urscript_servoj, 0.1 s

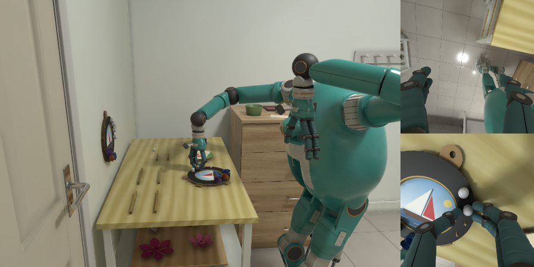R joints 72 62 -70 93 82 -78 111, 490 -268 31, 0 0 -100, 43 -90 0, 18, tips 0 -19 145, 12 17 146, -12 15 146. L joints 98 102 -60 128 -61 99 -38, 307 321 314, -1 0 -100, 0 -100 0, 126, tips 0 75 145, 12 -74 147, -12 -74 147. Torso joints 473. Base. Camera 786 1139 619, -20 -94 -28, -98 21 0
servoj([1.2586, 1.0874, -1.2286, 1.6246, 1.4327, -1.3561, 1.9324]) # right
rq_move(218) # right
set_thumb([0.000, -0.019, 0.145]) # right
set_index([0.012, 0.017, 0.146]) # right
set_middle([-0.012, 0.015, 0.146]) # right
servoj([1.7076, 1.7880, -1.0540, 2.2290, -1.0656, 1.7232, -0.6636]) # left
rq_move(0) # left
set_thumb([0.000, 0.075, 0.145]) # left
set_index([0.012, -0.074, 0.147]) # left
set_middle([-0.012, -0.074, 0.147]) # left
set_torso([0.473])
set_base([0.000, 0.000, 0.0000])

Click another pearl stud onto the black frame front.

servoj([1.2672, 1.0941, -1.2226, 1.6312, 1.4408, -1.3687, 1.9341]) # right
rq_move(198) # right
set_thumb([0.000, -0.024, 0.145]) # right
set_index([0.012, 0.022, 0.147]) # right
set_middle([-0.012, 0.022, 0.146]) # right
servoj([1.7079, 1.7889, -1.0537, 2.2292, -1.0652, 1.7232, -0.6639]) # left
set_base([0.000, 0.000, 0.0001])
